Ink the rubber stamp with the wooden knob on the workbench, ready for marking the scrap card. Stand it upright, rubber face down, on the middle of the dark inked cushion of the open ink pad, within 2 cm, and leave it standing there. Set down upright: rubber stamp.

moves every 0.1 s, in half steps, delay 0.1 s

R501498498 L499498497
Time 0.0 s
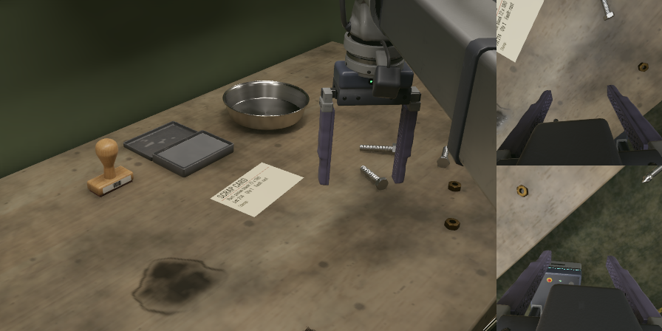C529 R618593419500600500600500505080e619530394 L533593415500600500600500505080e534530389

R500498496503500499500 L486498500504498500500
R500496493509500501500 L466496505509496501500
R498496487515500502500 L436496508518494502500
R500494486521500501500 L413492512525490501500
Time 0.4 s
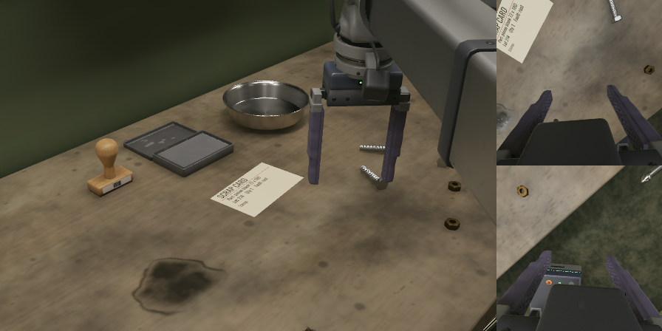C529 R618593419500600504600500505080e619530392 L528593416499600504600500507080e532530388

R501492484523500500500 L396488513529488502500
R500488481525500501500 L390486514530488505500
R502486482525500501500 L392482515530488505500
R502484482525500501500 L392478515530488505500
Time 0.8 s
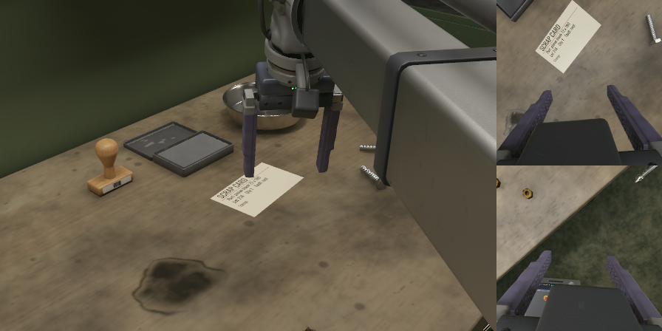C529 R618592415499598520600500505080e620530380 L507591419496597524599500515080e516530380

R501482484525500501500 L392476515529488506500
R499480483525500501500 L393474514528488508500
R502478482525500501500 L393470514530488509500
R502476482525500501500 L396466513530488509500
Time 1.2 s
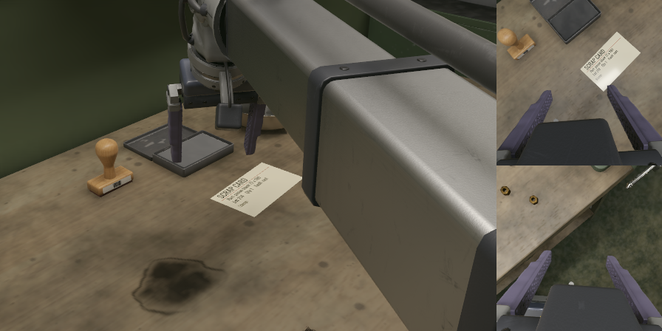C529 R618589412498593537600500505080e620530366 L485587422490590542597500523080e500530372

R502474482525500501500 L396464513530488509500
R501474484523500500500 L396462513528488508500
R501476484521500501500 L408464511524490508500
R500478488516500501500 L426470509519492507500
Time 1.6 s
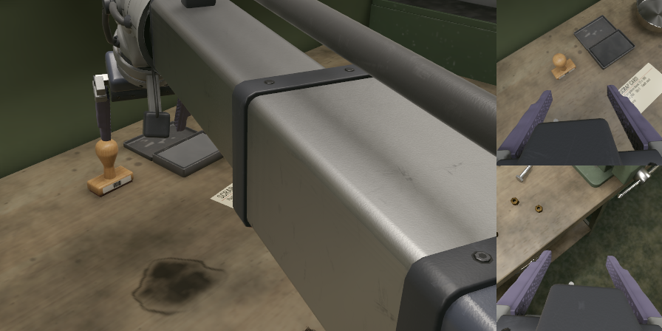C529 R618584409497585552600500505080e621530353 L463580425481579558595500531080e486530366

R503486492511500502500 L457478504513494506500
R502492497504500500500 L483488501
hold
hold
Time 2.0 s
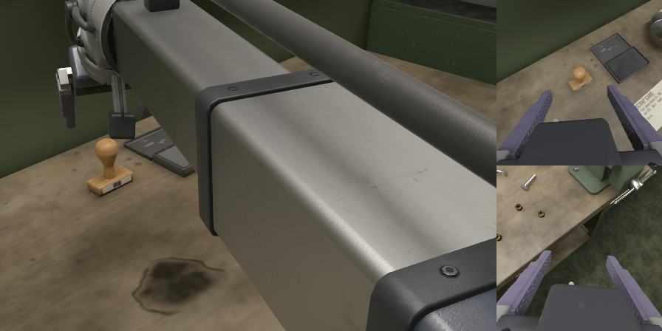C529 R618582408497582557600500505080e622530347 L455577426477574563594500535080e480530363

hold
L501498498
hold
L502498497
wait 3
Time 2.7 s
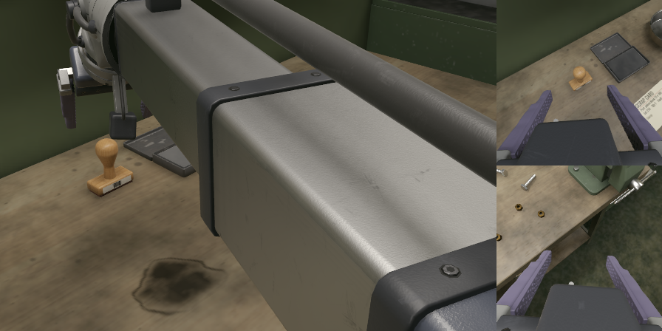C529 R618582408497582557600500505080e621530347 L455577425477574563594500535080e480530363

R501500498
R501508498e501510498 L500508500e500510500
R501522498e501526498 L500522500e500526500
R501540498e502538501 L501540498e499538502
R501552498e501546506 L501552498e498546503
R500558500e499548509 L501558498e496548507
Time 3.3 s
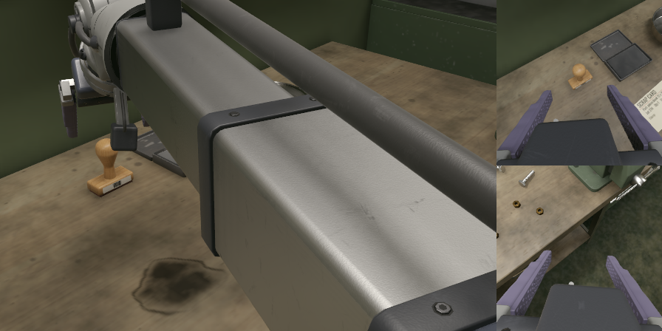C529 R618586407497582557600500505080e621535347 L455581426477574563594500535080e480535363

R500554500e501546506 L500554500e497546505
R500552500e501546503 L500552500e499546502
R501550498e502546501 L501550498e500546500
R501548498e501546498 L501546498e501546498
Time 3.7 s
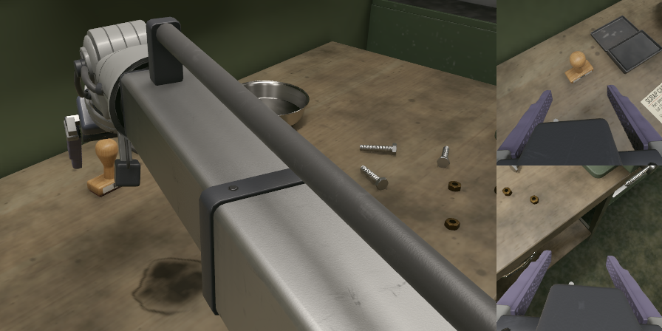C529 R618597407497583556600500505080e621545348 L455592426477575562594500535080e480545364

R501538498e503546492 L501538498e503546492
R501522498e501530494 L501522498e501530494
L501504498
hold
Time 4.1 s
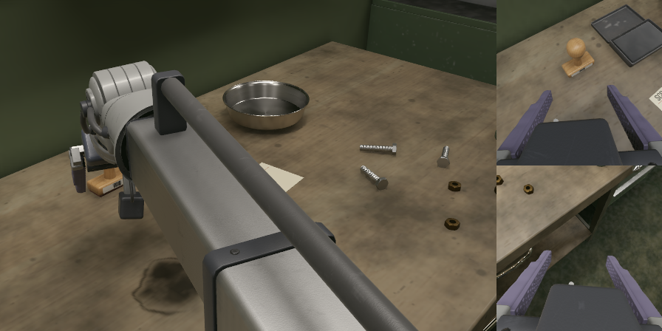C529 R618605407497582557600500505080e622554347 L455600426477574563594500535080e480554363

hold
hold
L492498521
L483500543498502499486
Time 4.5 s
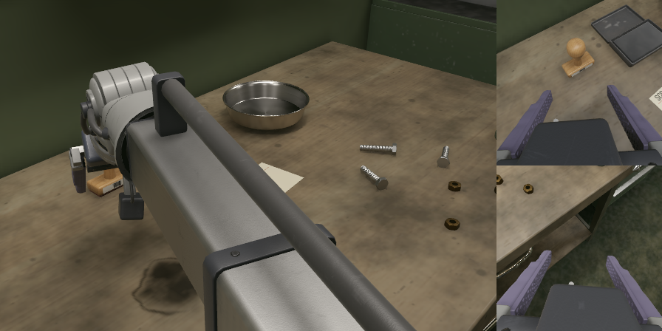C529 R618605407497582557600500505080e622553347 L455600426477574563594500535080e480553363

L474506569497502498500
L470508578492502497477
L476510570492502497500
L483508551492500497500
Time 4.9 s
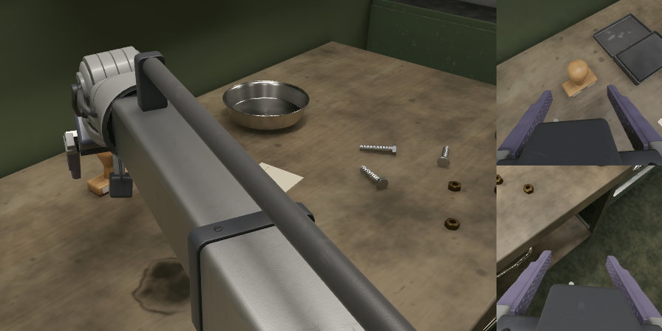C529 R618605407497582557600500505080e622553347 L451601438478576561594500534080e475553376

L491504530
L496502518497500498500
L497500508
hold
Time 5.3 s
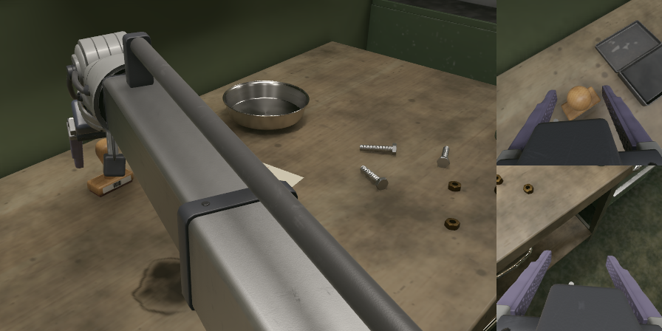C529 R618605407497582557600500505080e622553347 L448603446480579558594500533061e471553387

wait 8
L500496500500500500460
L500496500500500500460
L501496498500500500460
hold
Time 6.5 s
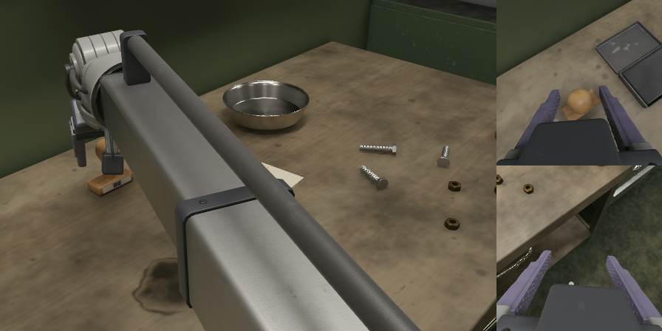C529 R618605407497582557600500505080e622553347 L448603446480579558594500533057e470553387

L501496498500500500460
L500496500500500500460
hold
hold
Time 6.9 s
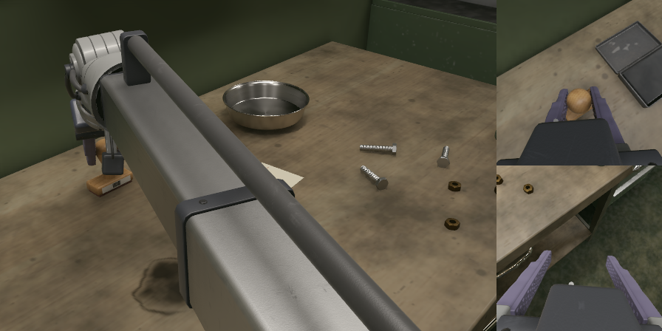C529 R618605407497582557600500505080e622553347 L448603446480579558594500533030e471553387

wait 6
R501490498e500492500 L501488498e503492499
R500480500e500482500 L501478498e503482499
R501474498e500478500 L501474498e503478499
hold
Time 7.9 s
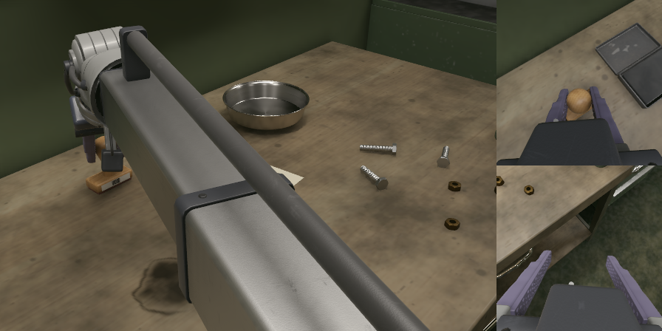C529 R618603407497582557600500505080e621552347 L447602446480579558594500533030e470552387

hold
L501498498
hold
hold
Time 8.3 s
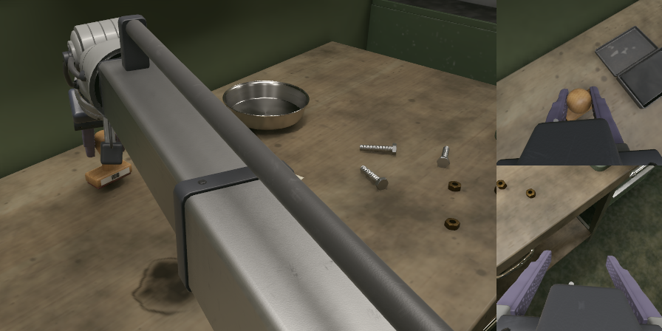C529 R618602407497582557600500505080e622550347 L448600446480579558594500533030e470550387

L504486498507500504500
L513476501515500507500
L539468517519500507500
L566466538519500507500
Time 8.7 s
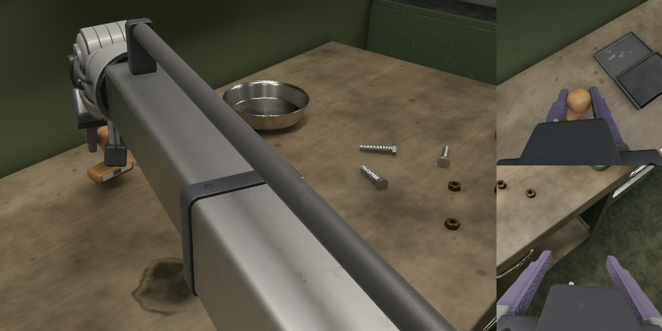C529 R618602407497582557600500505080e622550347 L449597447478575563594500533030e472550385

L581476555514500504500
L586488563
L588498566500502500500
L581506562496502500500
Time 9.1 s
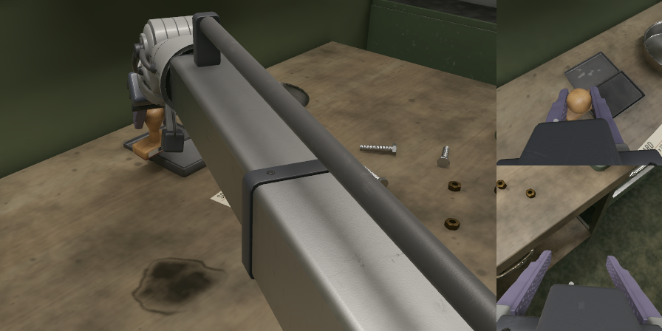C529 R618602407497582557600500505080e621550347 L466594458476569568594500533030e486550390

L558514548490502496500
L531520529487500494500
R500496500 L511518512487500494500
L504514505489500495500
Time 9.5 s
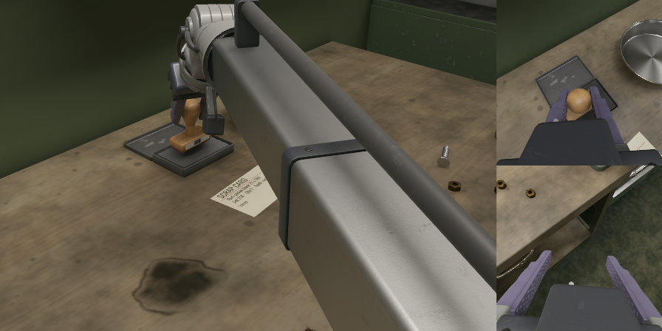C529 R618602407497582557600500505080e621550347 L476597467478575563595500533030e496550403

L500508500492500497500
L500506500494500499500
L498502499
L500500500498500499500
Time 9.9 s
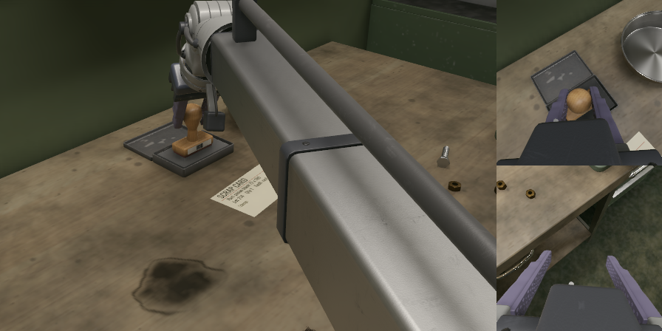C529 R618602408497582557600500505080e621550347 L476600468480578559595500532030e495550406

L499498497498500499500
L501498498
R501498498
hold
L500498500500500500516
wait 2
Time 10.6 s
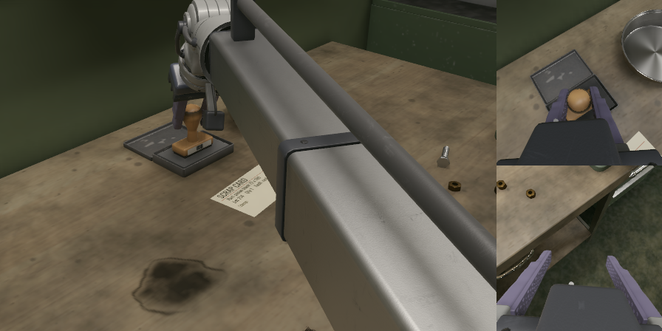C529 R618602407497582557600500505080e621550347 L476600468480579558595500532030e495550407

hold
hold
hold
L500496496502500501534
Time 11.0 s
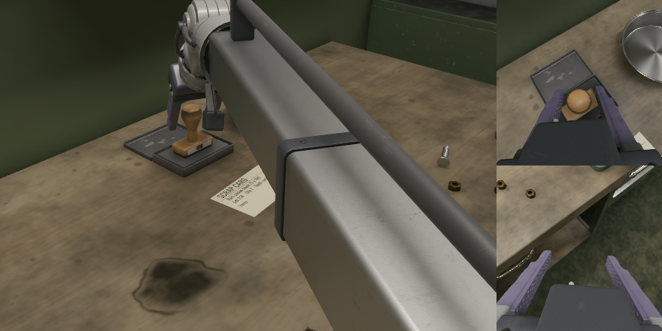C529 R618602408497582557600500505080e621550347 L476600468480579558595500532046e495550407

L505492484503500502500
L510486469508500503500
L520478444513500506500
L527474423516500505500
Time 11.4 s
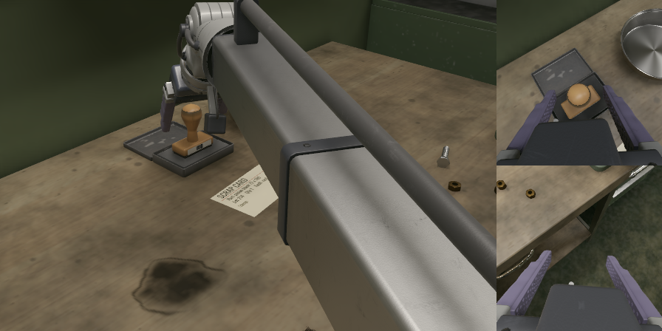C529 R618602408497582557600500505080e621550347 L477599465479577560595500532073e496550403

L533476410514500504500
L530480410510500504500
L524488428505500503500
L519492446
